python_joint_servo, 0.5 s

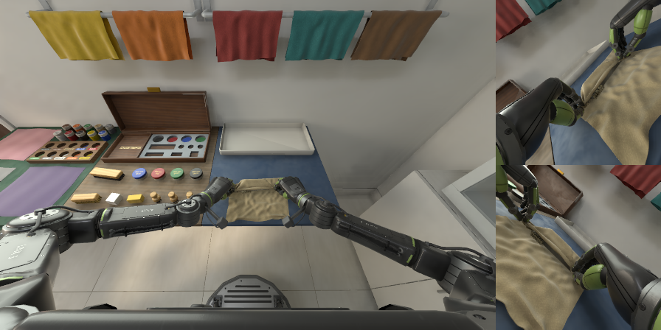R joints 25 50 -63 113 -15 -34 69, 472 -128 822, 43 20 -88, 79 38 48, 0, tips 15 46 122, 22 56 126, 4 51 124, -12 49 122, -27 51 109. L joints 50 46 -93 112 -20 -40 87, 466 70 822, 40 -23 -89, -76 45 -46, 0, tips 15 -45 122, 21 -55 125, 4 -52 124, -12 -50 121, -27 -52 109. Torso joints 439. Base. Head 0 49. Camera 101 0 1406, 66 0 -75, 0 -100 0
right.servo_j([0.444, 0.879, -1.099, 1.975, -0.254, -0.585, 1.200])
right.gripper.move(0.000)
right.move_thumb(0.015, 0.046, 0.122)
right.move_index(0.022, 0.056, 0.126)
right.move_middle(0.004, 0.051, 0.124)
right.move_ring(-0.012, 0.049, 0.122)
right.move_little(-0.027, 0.051, 0.109)
left.servo_j([0.869, 0.809, -1.616, 1.959, -0.350, -0.699, 1.512])
left.gripper.move(0.000)
left.move_thumb(0.015, -0.045, 0.122)
left.move_index(0.021, -0.055, 0.125)
left.move_middle(0.004, -0.052, 0.124)
left.move_ring(-0.012, -0.050, 0.121)
left.move_little(-0.027, -0.052, 0.109)
torso.move(0.439)
base.move(0.000, 0.000, 0.000)
head.move(0.002, 0.850)

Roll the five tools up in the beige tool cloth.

right.servo_j([0.420, 0.886, -1.092, 1.996, -0.273, -0.594, 1.207])
right.move_thumb(0.017, 0.057, 0.117)
right.move_index(0.020, 0.045, 0.122)
right.move_middle(0.004, 0.050, 0.123)
left.servo_j([0.870, 0.817, -1.638, 1.981, -0.373, -0.719, 1.533])
left.move_thumb(0.017, -0.055, 0.118)
left.move_index(0.020, -0.045, 0.121)
left.move_middle(0.004, -0.051, 0.123)
torso.move(0.438)
